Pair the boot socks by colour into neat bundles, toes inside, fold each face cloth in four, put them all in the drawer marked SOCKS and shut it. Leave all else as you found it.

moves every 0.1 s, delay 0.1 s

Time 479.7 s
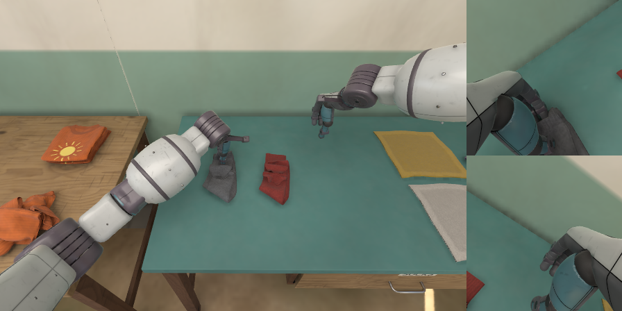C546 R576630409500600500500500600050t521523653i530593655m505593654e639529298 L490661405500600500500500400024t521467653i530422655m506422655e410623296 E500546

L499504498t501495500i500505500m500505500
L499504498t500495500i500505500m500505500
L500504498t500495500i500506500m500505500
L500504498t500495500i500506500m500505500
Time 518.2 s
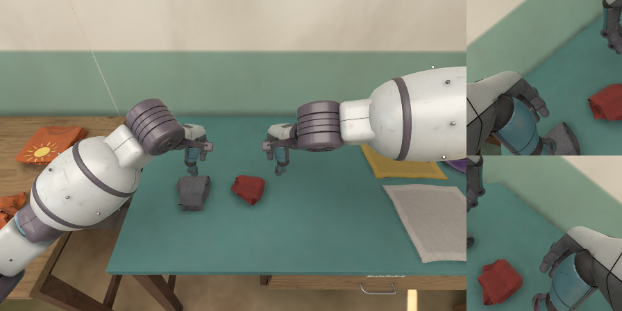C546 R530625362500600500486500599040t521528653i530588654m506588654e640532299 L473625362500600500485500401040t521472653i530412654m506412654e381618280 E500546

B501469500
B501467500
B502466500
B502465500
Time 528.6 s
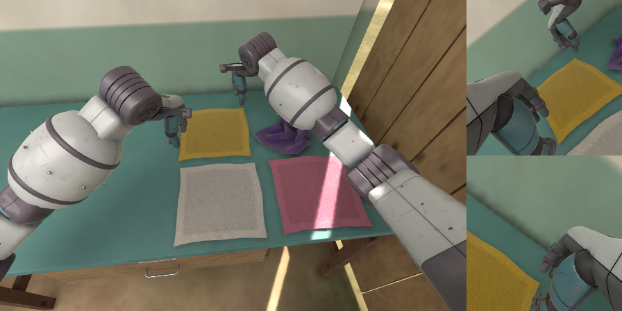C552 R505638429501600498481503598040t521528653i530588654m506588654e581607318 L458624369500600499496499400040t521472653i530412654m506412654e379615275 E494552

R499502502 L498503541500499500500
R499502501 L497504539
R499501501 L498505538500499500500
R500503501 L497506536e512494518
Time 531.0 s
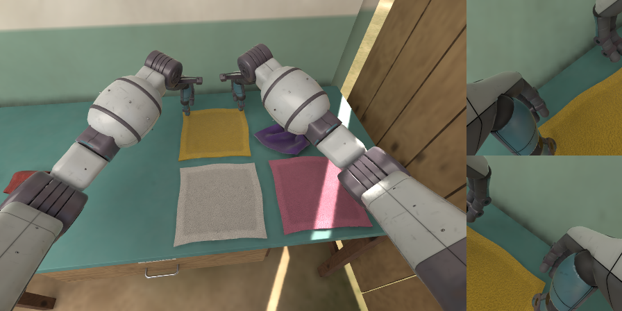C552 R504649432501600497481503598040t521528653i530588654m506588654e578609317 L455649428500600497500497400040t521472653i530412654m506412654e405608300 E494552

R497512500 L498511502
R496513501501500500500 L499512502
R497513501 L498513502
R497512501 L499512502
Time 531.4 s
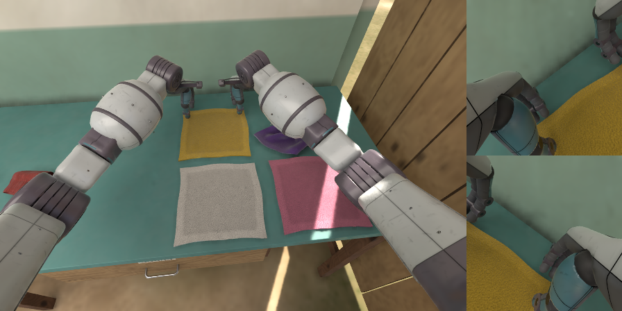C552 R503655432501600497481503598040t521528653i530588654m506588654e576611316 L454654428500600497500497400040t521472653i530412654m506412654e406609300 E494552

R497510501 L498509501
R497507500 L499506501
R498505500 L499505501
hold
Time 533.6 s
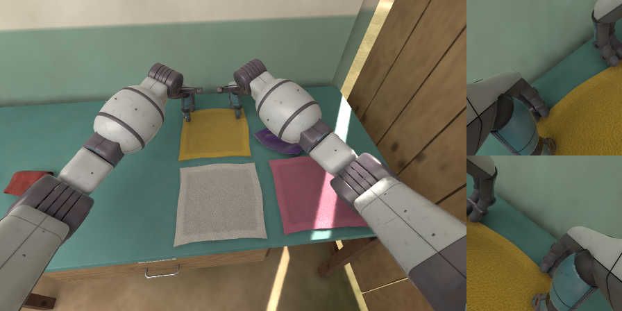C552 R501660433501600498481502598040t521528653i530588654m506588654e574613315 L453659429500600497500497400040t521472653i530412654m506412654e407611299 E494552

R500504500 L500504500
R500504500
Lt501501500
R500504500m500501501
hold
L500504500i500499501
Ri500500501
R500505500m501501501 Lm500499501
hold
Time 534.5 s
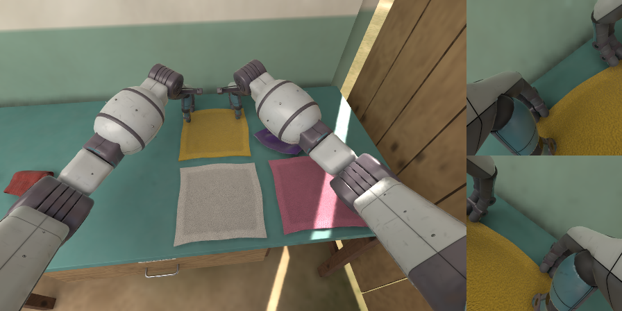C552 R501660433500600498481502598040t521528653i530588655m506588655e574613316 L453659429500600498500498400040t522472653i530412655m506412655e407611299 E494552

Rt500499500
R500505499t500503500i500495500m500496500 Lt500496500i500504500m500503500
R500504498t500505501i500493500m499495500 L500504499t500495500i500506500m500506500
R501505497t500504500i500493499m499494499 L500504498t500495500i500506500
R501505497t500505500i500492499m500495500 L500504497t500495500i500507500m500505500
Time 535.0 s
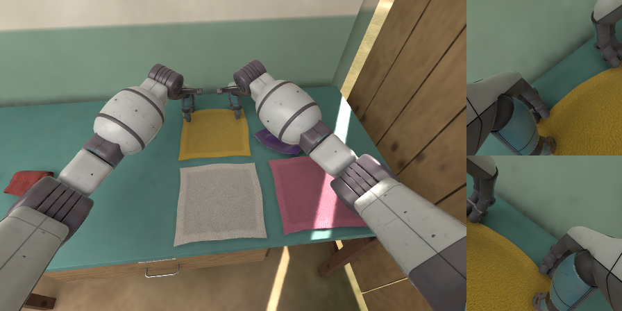C552 R501660433500600498481502598033t521530654i530583655m506584655e574613315 L454659429500600498500498400033t522469653i530415655m506415655e407611299 E494552

R501504497t500506500i500493500m500495500 L499504497t500495500i500507500m500505500
R501504497i500495500m500496500 L499504497i500507500m500505500
R501504497t500505500i500495500m500495500 L499504497t500495500i500507499m500505500
R501505498t500506499i500493499m500495500 L499504497t500495500i500508499m500505500
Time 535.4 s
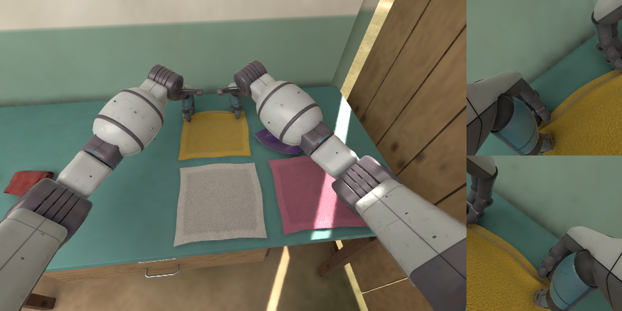C552 R502660431500600498481502598021t521536654i530576655m506578654e575614314 L454659428500600498500498400021t522463653i530423655m506422655e406612298 E494552

R501505498t500506500i500494500 L499504497t500495500i500507500m500505500
R501504497t500506500i500494500m500495500 L499504497t500495500i500505500m500505500
R502504497t500505500i500495500m500496500 L499504497t500495500i500506500m500505500
R502504498t500506499i500494499m500495500 L499504497t500495500i500507500m500505500
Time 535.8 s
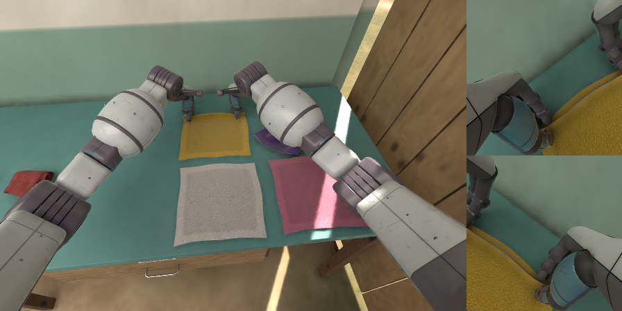C552 R502660430500600498481502598008t521542654i530570655m506572654e576615314 L454659426500600498499498400009t521458654i530429655m506428655e405612297 E494552

R501504498t500506499i500493499m500495500 L499504497t500494500i500507500m500505500
R501504497i500494500m500496500 L498505497t500494500i500508499m500505500
R502504497t500505500i500494500m500495500 L498505497t500493500i500505499m500506500
R502505497t501505500i500499499m500495500 L499505497t500496499m500506500
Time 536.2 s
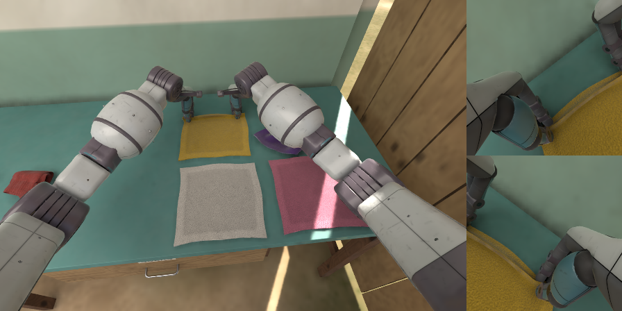C552 R502660429500600498481502598002t521545654i530566656m506567655e577615313 L454659425500600498500498400002t521456655i531433656m506433655e405613296 E494552

R502505498t501502500m500495500 L499505497m500507499
Rm500495500 L499505498t501486496i499511496m500504497
Rt501509497i499490497m500498498 Lt501478493i499515494m501505496
Rt502516495i499485496m500497497 Lt502472491i498518493m501506496
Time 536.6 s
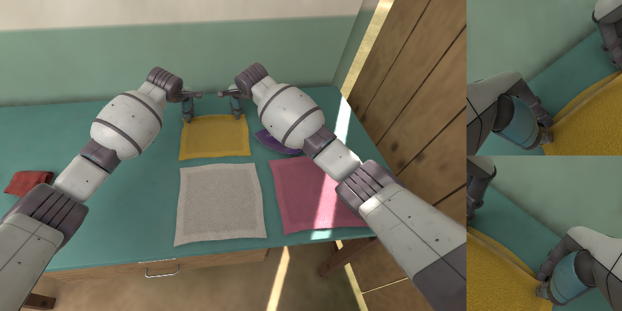C552 R502660429500600498480502598000t521546654i530567655m506564655e577615313 L454659425500600498500498400001t522455655i531434656m506435655e404613296 E494552

Rt502522492i499482494m501495496 Li498519493
R501504500
hold
hold
R501500499 L499500500
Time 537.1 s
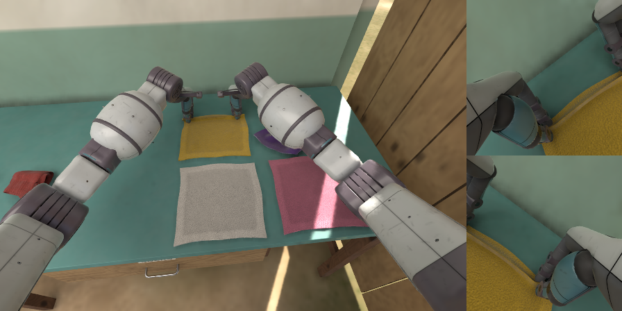C552 R502660428500600498481502598000t521546654i531565656m506564654e577615313 L454659425500600497500497400000t521455655i529434656m506435655e404613296 E494552

R501496499 L499496499
R502489498 L499489497
R502482496 L499483495
R502481493 L500480494
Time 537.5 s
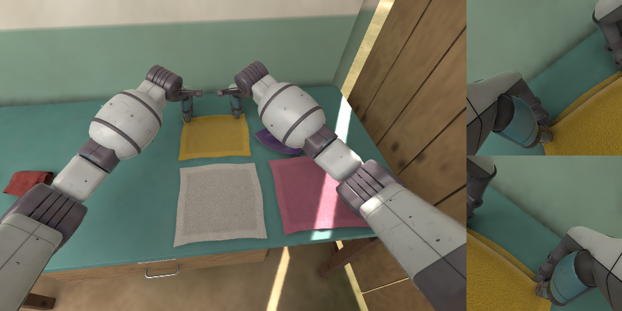C552 R502658427500600498481503598000t522546654i531565656m506564654e578615312 L454656423500600497500497400000t521455655i529434656m506435655e404613295 E494552

R501483492 L499483492
R501486492 L499486492
R500488491 L499489491
R501490489 L500490489
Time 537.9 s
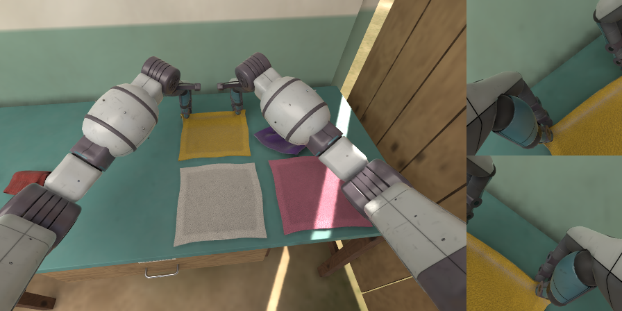C552 R503649424500600498481502598000t522546654i531565656m506564654e581614312 L454648420500600497500497400000t521455655i529434656m506435655e400612295 E494552

R502490487 L500489487
R502489485 L500489485
R502490483 L500490484
R502492482 L501492482
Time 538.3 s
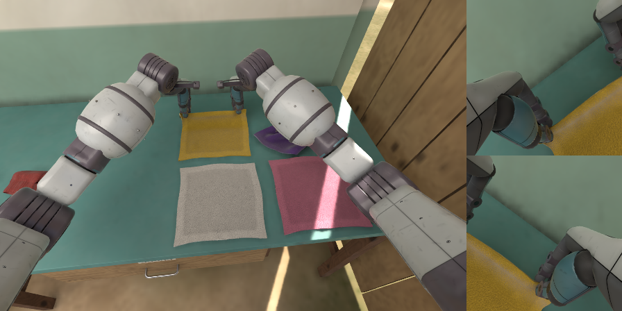C552 R503645419500600498481502598000t522546654i531565656m506564654e583615311 L454644415500600497500497400000t521455655i529434656m506435655e398612293 E494552

R502494482 L501493481
R502495482 L500495481
R502497481e511502494 L500497482e489502491
R502500481 L500500482e489502491
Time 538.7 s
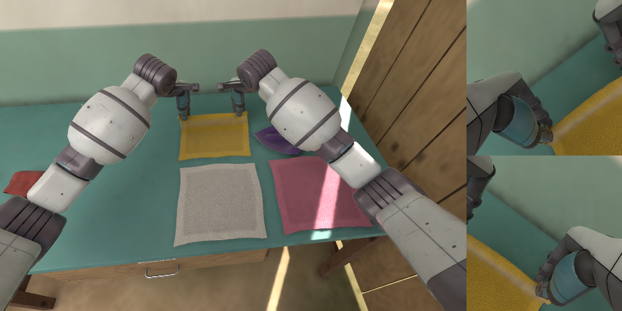C552 R504642412500600498481502598000t522546654i531565656m506564654e587617308 L455641408500600498500498400000t521455655i529434656m506435655e394614289 E494552

R502502482 L500502481
R502504482 L501504481
R502505481 L501505481
R502507481 L500507481
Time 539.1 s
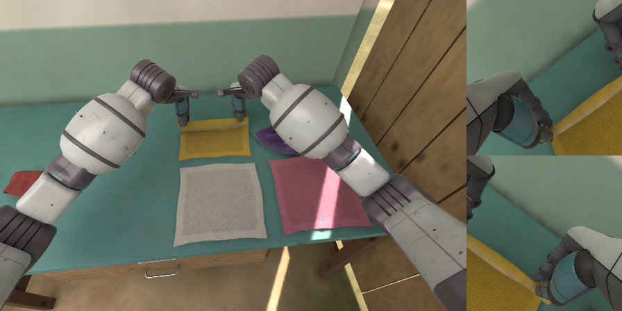C552 R504642404500600498481502598000t522546654i531565656m506564654e591619304 L456641400500600498500498400000t521455655i529434656m506435655e390616284 E494552

R502508482 L500509481
R502510483 L500509483
R502510485 L501510485
R501512487 L500511488
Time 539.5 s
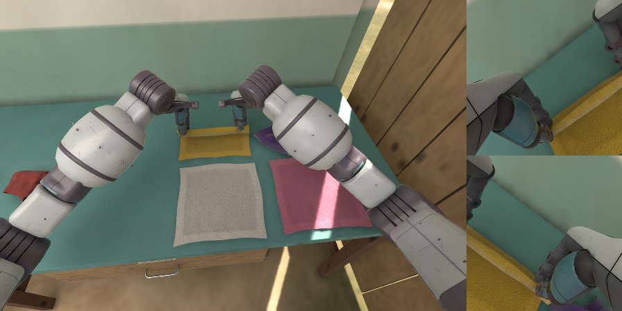C552 R505645395500600498481502598000t522546654i531565656m506564654e595623298 L456644391500600497500497400000t521455655i529434656m506435655e387619278 E494552

R501512490 L500512489
R501515491 L499515491
R501517492 L500517492
R501517494 L500517494
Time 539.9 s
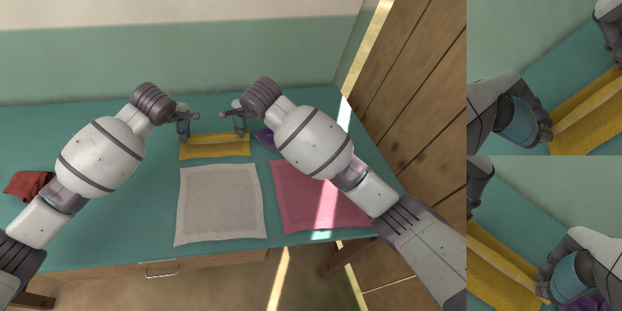C552 R505649392500600498481502598000t522546654i531565656m506564654e596625296 L456649387500600497500497400000t521455655i529434656m506435655e387621274 E494552

R501515496 L500515495
R501512497 L499512497
R501509498 L499509498
R501506500 L499505500
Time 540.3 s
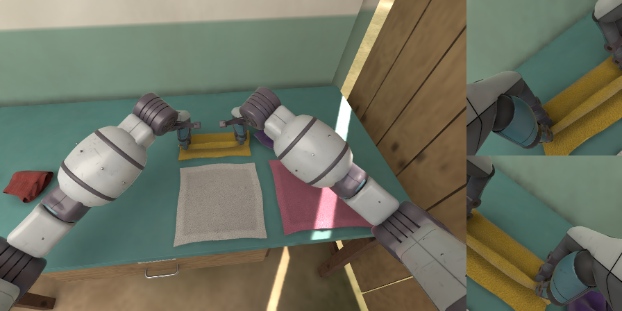C552 R505655389500600498481502598000t522546654i531565656m506564654e597627292 L456655385500600497500497400000t521455655i529434656m506435655e387624271 E494552

hold
hold
hold
R501500499t501518494i498487495m500498499 L499502498t502478492i500515494m500504497
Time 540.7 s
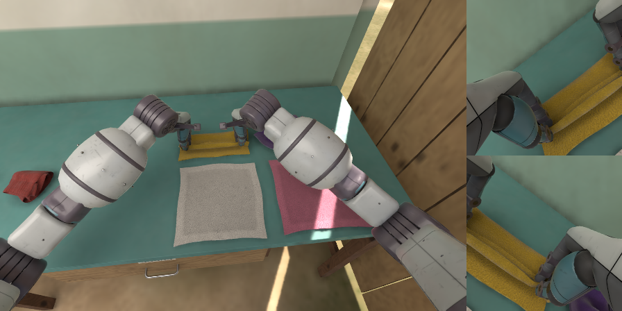C552 R505656389500600498481502598000t522546654i531565656m506564654e597627292 L457655385500600497500497400000t521455655i529434656m506435655e387624271 E494552

R501500498t500504497i499502498m499509500e504497501 L500501497t501493496i501498500m500493499
R501500497t500487500i499516501m500513500 L500500497t500511499i501484500m500487500
R501499497t500481500i500520500m500518501 L500500498t500517499i500478500m500482500
R501499497t500479501i499520499m500516501 L500499497t500520499i500477497m500484500
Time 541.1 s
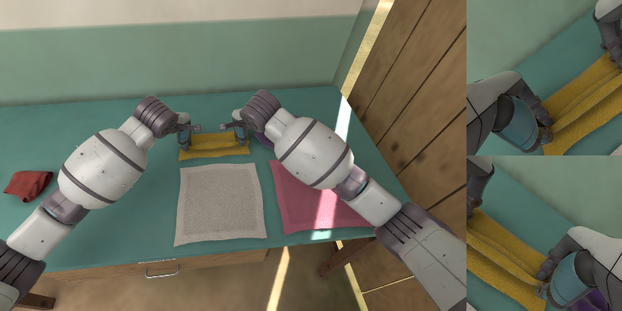C552 R506656388500600498481502598020t521537653i530578656m506576654e598626292 L456655384500600497500497400019t521463654i530423656m506423654e386624270 E494552

R500499497t500490500i500511499m500512501 L500498497t500511499i500488498m500488500e496498499
R500499497 L500498497t500503500e496497499
R500499497i500501500m500503500 L500499497
R500498497 L500499497
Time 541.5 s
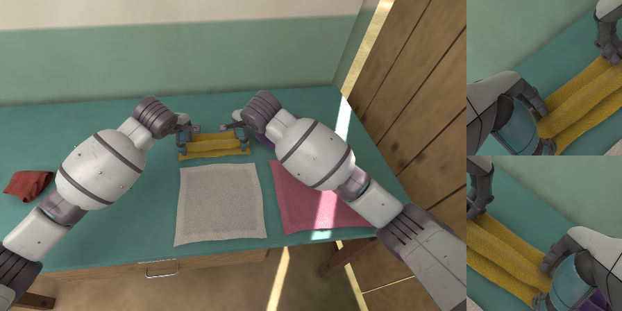C552 R506656387500600498481502598041t521527653i530589655m506588655e599627292 L457655383500600497500497400042t521473653i530411654m506412654e385623270 E494552

R500499497 L500499497t500499500
R500498497 L501498497
R500499497 L501498497
R500499497 L500499497
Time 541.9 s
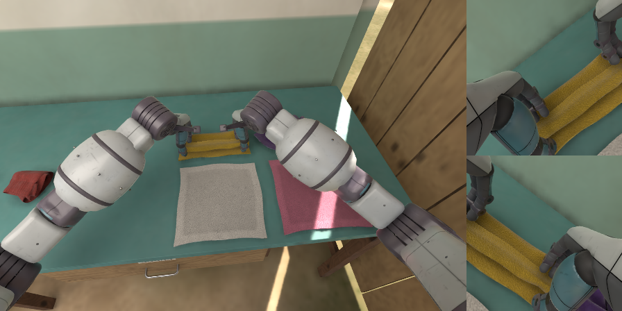C552 R506655386500600498481502598041t521527653i530589655m506588654e599627291 L457654381500600497500497400041t521472653i530411654m506411654e385623269 E494552

R500499497 L500499498
hold
L500500499
hold
hold
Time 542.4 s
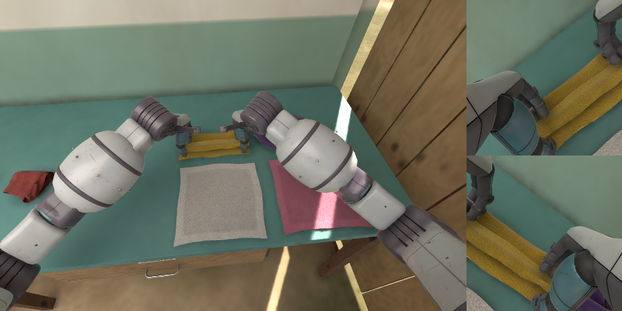C552 R506655385500600498481503598041t521527653i530589655m506588654e599627291 L457654381500600497500497400041t521472653i530411654m506411654e384623269 E494552

R500500498 L500500498
R501500494 L501500495
R501500490 L501500490
R501499487 L501500487
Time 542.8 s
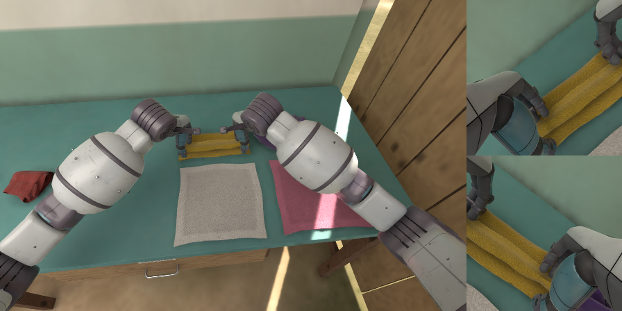C552 R506655383500600498481502598041t521527653i530589655m506588654e600627289 L457654378500600497500497400041t521472653i530411654m506411654e384624268 E494552

R501499486 L501500486
R502499486 L502499486
R502499487 L502498487
R501498487 L501498487
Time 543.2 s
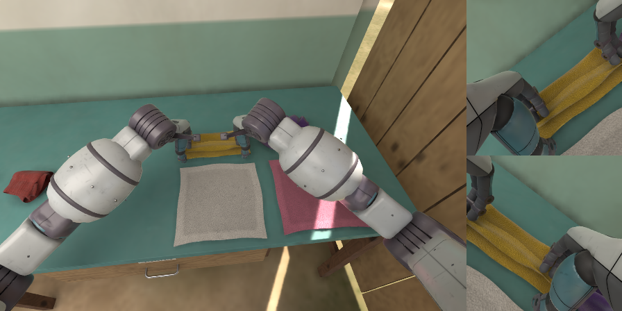C552 R507654377500600498481502598041t521527653i530589655m506588654e603628286 L458653373500600497500497400041t521472653i530411654m506411654e382625264 E494552

R501497487 L501497487
R501496487 L501496487
R501495487 L501494487
R501494488 L501494488
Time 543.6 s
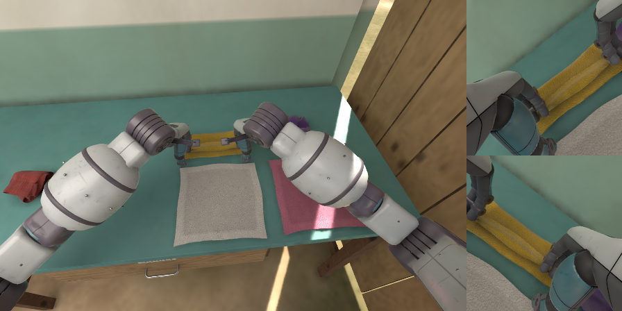C552 R507652371500600498481502598041t521527653i530589655m506588654e605629284 L458651367500600497500497400041t521472653i530411654m506411654e380625261 E494552

R501493489 L501493489
R501492490 L501492490
R501491491 L501491490e495496500
R501490491 L501490491
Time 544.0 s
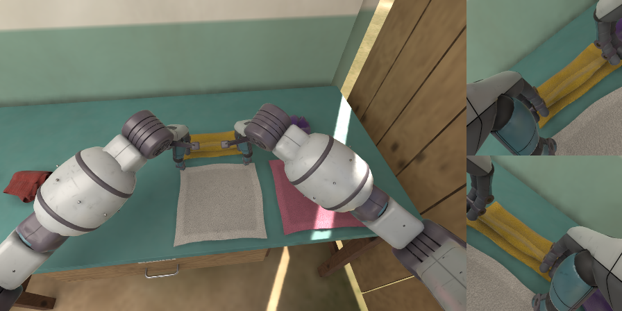C552 R508649367500600498481502598041t521527653i530589655m506588654e606629283 L458648362500600497500497400041t521472653i530411654m506411654e378624260 E494552

R500490492 L501490493
R500492494 L501492494
R500493496 L501493496
R500495497 L500495498
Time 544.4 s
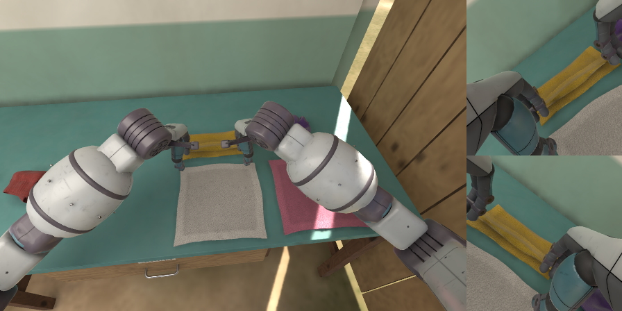C552 R508646364500600498481502598041t521527653i530589655m506588654e607629283 L459645360500600497500497400041t521472653i530411654m506411654e377624260 E494552

L500498499
hold
hold
hold
R500500505t500504500i500496500m500497500e501496505 L500500505t500497500i500502500m500503500
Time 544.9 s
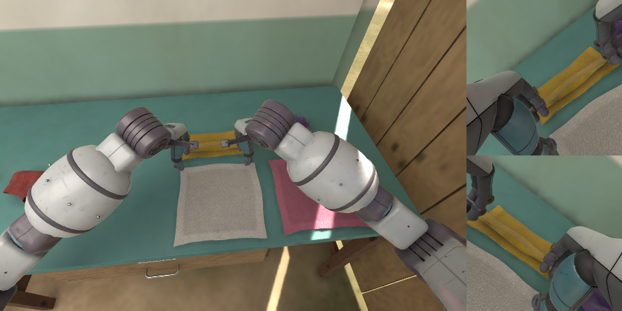C552 R508645364500600497481503598041t521527653i530589655m506588654e607628283 L459644359500600497500497400041t521472653i530411654m506411654e377623260 E494552

R499500510499499500500t500508500i500493500m500493500 L499500510t500493500i500506500m500507500
R498500517t500510500i500490500m500490500 L499500517499501500500t500490500i500509500m500510500
R497501522498498499500t500505500i500494500m500495500 L499501521498501500500t500496500i500509500m500505500
R497501524t500504500i500495500m500495500 L499501523498502500500t500497500i500504500m500505500
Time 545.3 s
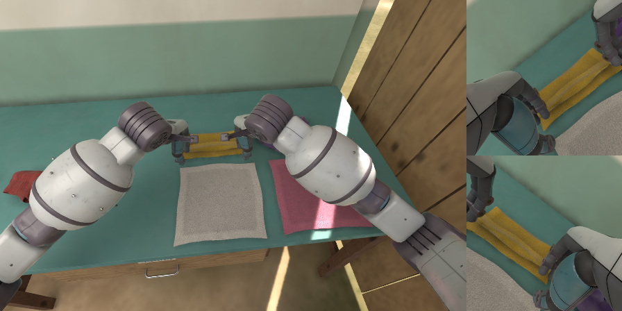C552 R507645370501600496479504598023t522536653i530579655m506580654e604626288 L458644366500600495499495400024t522464653i530420654m506420654e379623264 E494552

R498501523499498500500t500500499i500498500m500499500 L499502522t499500500m500499500
R497502521499498500500t500506498i500495498m500497499 L499502522499501500500t500496499i500501500m500502500
R497501520499498500500t500502500i500499500m500499500 L500502520499501500500t500499500i500500501
R497502520499499500500t500503500i500497500m500499500 L500503520499502500500i500499500m500501500
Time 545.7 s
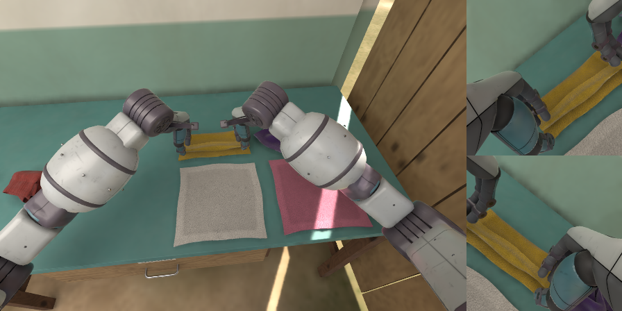C552 R506645379502600493476507597017t522540652i530575654m506577654e600624293 L458645375500600493497493400021t521462653i530421654m506421654e383621271 E494552

R498502520499499500500t501507499i500495499m500497499 L500505519t501493499i500504499m500502499
R498505518t500499500i500501500m499500500 L499506518t500499500i500502500m500501500
R497508518t499498501m500501501 L500508517t500498500i500502500e504497508
R497512517500500500500m500502501 L501511516t500494499i500504499m500503500
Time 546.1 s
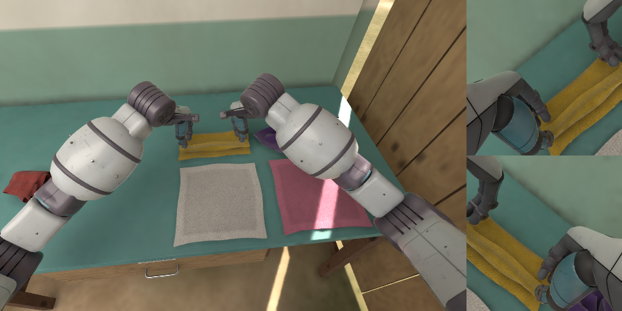C552 R505647387502600492475508597015t522541652i530575654m505577654e597623297 L458647383499600492495492400017t522460653i530423654m506423654e386620275 E494552

R498514516 L501513515t500501500i500499500m500500501
R498515513 L501513513i500499500m500499500
R498514511 L500512511
R499510508 L500509508
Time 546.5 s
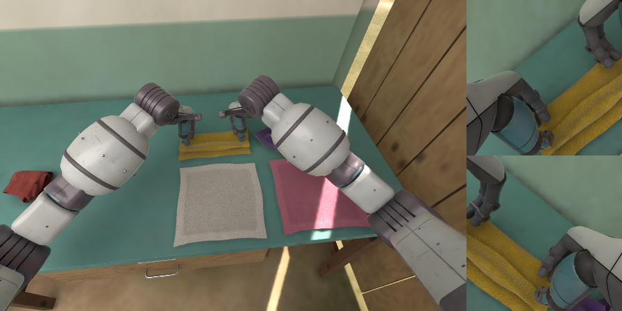C552 R504653393502600492475509596018t521539653i530577654m506578655e594623298 L458652388499600492495492400017t522460653i530423654m506423654e388620276 E494552

R499507505 L500506505
L501503502
R500501500
hold
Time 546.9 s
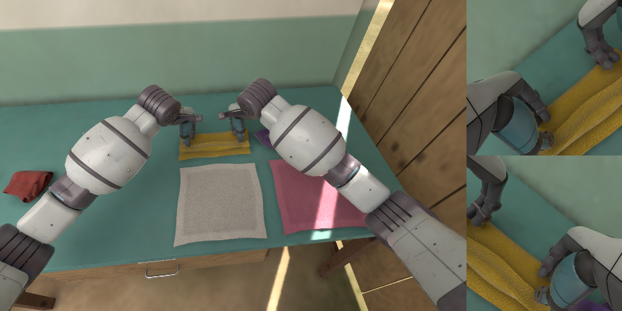C552 R503655395502600492475508597018t521539653i530577654m506578655e593624298 L459655390499600492495492400018t522461653i530423654m506422654e389621277 E494552

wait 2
R500501500 L500501500
R500502500
R500502500 L500502500
R500502500 L500502500
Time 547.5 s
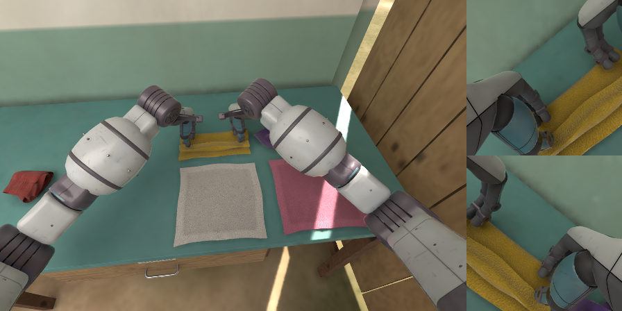C552 R504656395502600492475508597018t521539653i530577654m506578655e593624298 L459655390499600493495493400018t522461653i530423654m506422654e389621277 E494552

L500502500
R500502500 L500502500
hold
R500502500 L500502499
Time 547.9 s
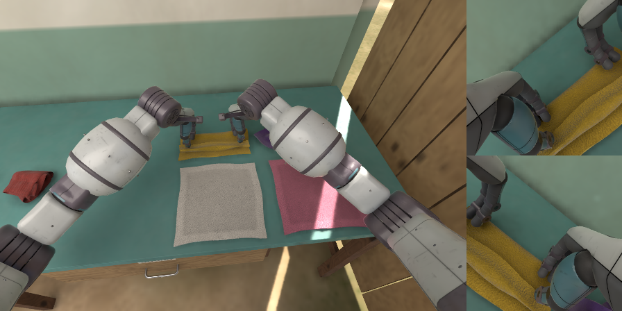C552 R504657395502600492475508597018t521539653i530577654m506578655e593624298 L459656390499600493495493400018t522461653i530423654m506422654e390621277 E494552

R500502500 Lt500499500
R500502499 L500502500t500495499i500502499m500502499
R500502500 Lt500494499i500503500
R500502500 L500502500
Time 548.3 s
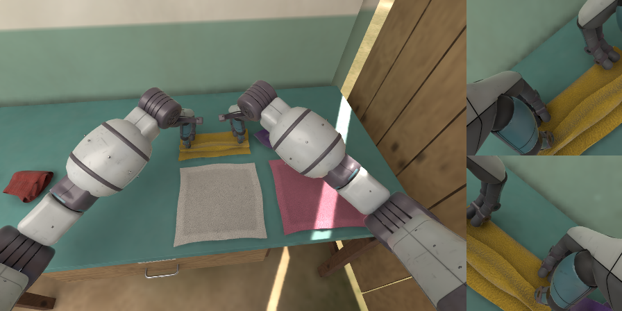C552 R504657394502600492475508597018t521539653i530577654m506578655e593625297 L459656390499600493495493400016t522460653i530424654m506423654e390622277 E494552

Lm500501500
Lt500499500
Rt501499500 Lt500501501
Lt500502501m500500501
Li500499500
R500501500 L500501500m500501500
Lm500501500
R500502500m500499500 L500502500
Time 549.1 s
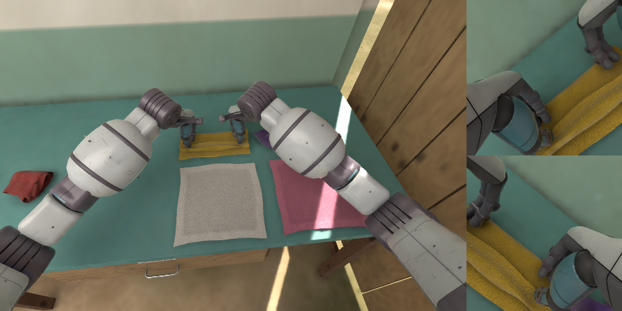C552 R504658394502600492475508597018t521539653i530577654m506578655e593625297 L458657390499600493495493400011t522457653i530425654m506425654e390622276 E494552

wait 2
L500501500
Lt500502500
L500502500
hold
Ri501501501
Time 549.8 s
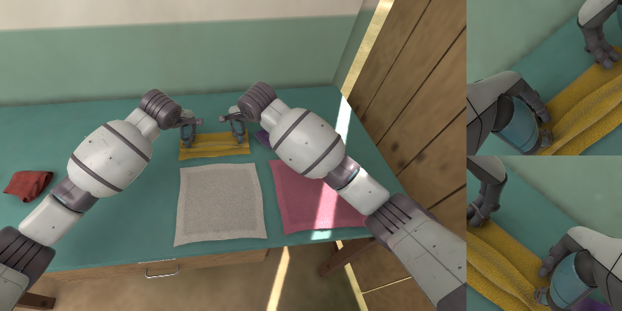C552 R504658395502600492475508597018t521539653i530577655m506577655e593625297 L459657390499600493495493400012t522458653i530425654m506425654e390622276 E494552

Rm500501500
R500502500i501501500
Rt500498500i500502500m500502500
R500501499t500494500i500506500m500506500 L500501498t500509501i500491501m500492501
R501501497501500500500t500489500i500511500m500511500 L500501497t500524502i500477502m500483501
R501501497t500485500i500515500m500515500 L500501497t500533501i500470501m500469500
R501501497t500482499i500518499m500518499 L499501497t500530499i500472499m500471500
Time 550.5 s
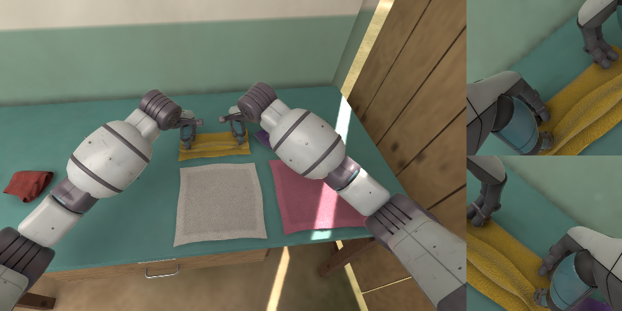C552 R504658394502600493475507597030t521533653i530583654m506583654e594625296 L459657389499600493495493400036t522470654i530412656m506415655e389622276 E494552

R501501498t500480499i499519499m500519499 L499502497501500499500t500523498i500478498m500475499
R501502498501500500500t500478499i499519498m500519499 L499502497t500508499i500486498m500484499
R501501498t500479499i499519499m500519500 L500502497t499500500
R501501498t500488499i500517498m500517499 L500501498
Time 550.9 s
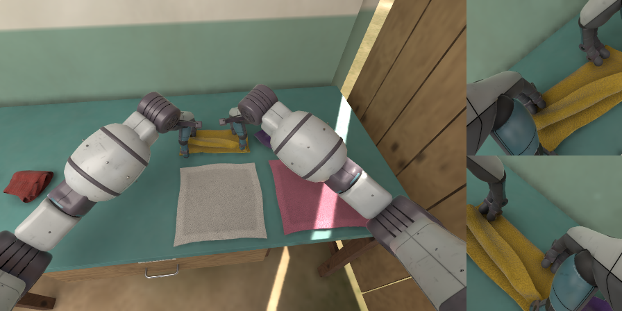C552 R504658393502600494475507597069t522513652i529603653m506603653e594626295 L458657387500600494495494400088t522496653i530387654m506388654e388623274 E494552

R501501498t500498501i500514499m500514499 L500501498500501500500t500497500i499500500m500498500
R501501497500500501500t500504502m500508500 L499501498i500502500m500500501
R501501497501500501500t500505502i500502501m500503501 L499502497500500500500i500504500m500502500
R501502497i501497501m501498502 L499501497i500505501m500504501
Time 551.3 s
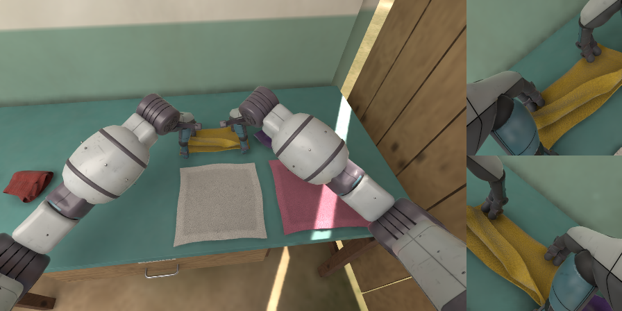C552 R504658391501600495475506597097t522504653i529621652m506620652e595626294 L458657386500600495494495400089t521493653i530384653m506384653e388623273 E494552

R500502497i501494502m501495502 L500501496500500500500i500505501m500505501
R500501497i501492502m500492502 L499502497i500505501m500505501
R501502496500500500500i500492502m500491502 L499502497500500500500i500504501m500505501
R501502496i500492501m500491501 L499501497500500500500i500504500m500505500
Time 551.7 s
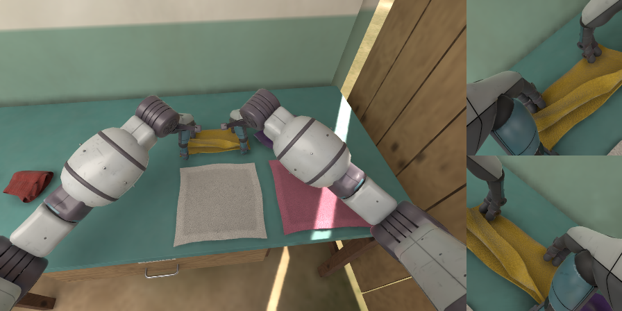C552 R505658390501600496475504597090t521507653i530617654m506618654e596627293 L458657385500600495494495400084t521493653i530389654m506388654e387623272 E494552

R501502497500500500500i500494501m500492501 L500502496500500500500i500503500
R501502497i500495500m500493500 L500502496500500500500m500503500
R501502497i500496500m500495500 L500501497
R501502496500500500500t500503500i500498500m500498500 L500501497500500500500
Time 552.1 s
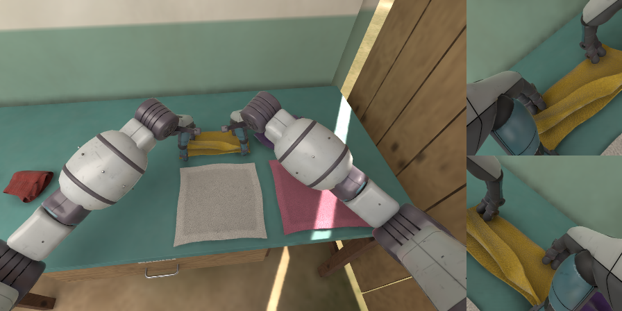C552 R505658389501600497475503597082t521507654i530609655m506609655e597627292 L458657384500600497494497400080t521493653i530393654m506391654e386624270 E494552

R501502496t500510500i500495500m500498500 L500501497
R502502497t500511500i500495500m500497499 L500501496i500500501
R501502497500500500500t500507500 L500501497500500500500
R501502497i500497500m500496500 L499502497i500499500
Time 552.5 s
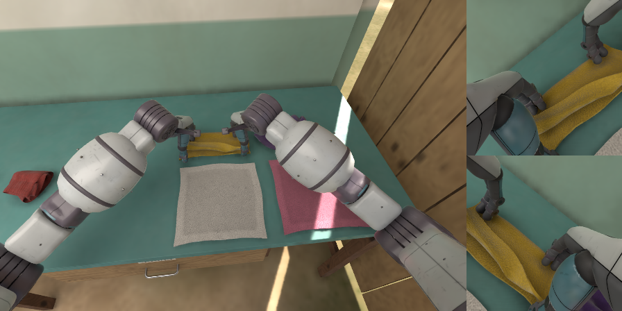C552 R505658387500600498475502597069t522516654i530604655m506606654e599628290 L458657382500600497494497400080t521492653i530392655m506392654e385624269 E494552

Ri500497500m500496501
Rt500499500
Li501500500m500500501
Rm499498500 Lm500500501
